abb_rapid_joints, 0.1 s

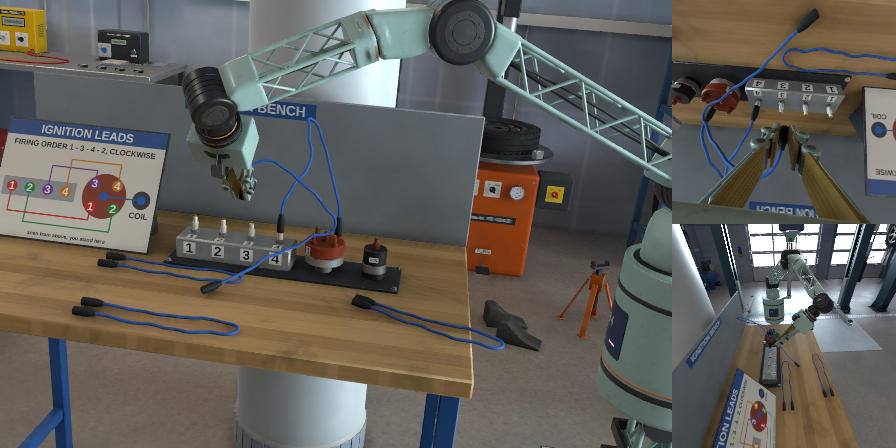R joints -17 60 54 -42 84 -58, 1016 69 207, 0 -69 -72, 100 -4 4, 17. Torso joints 162. Base. Camera 604 1558 692, 12 -93 -34, -99 -15 7
MoveAbsJ [-17.1,59.6,54.2,-41.7,84.1,-58.3], vmax, fine, tool0;
g_MoveTo 16.7;
Set_torso [161.8];
Set_base [0.0,0.0,0.0];

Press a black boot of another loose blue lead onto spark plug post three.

MoveAbsJ [-16.3,59.1,58.3,-44.0,82.2,-59.9], vmax, fine, tool0;
g_MoveTo 0.0;
Set_base [0.1,0.1,0.0];
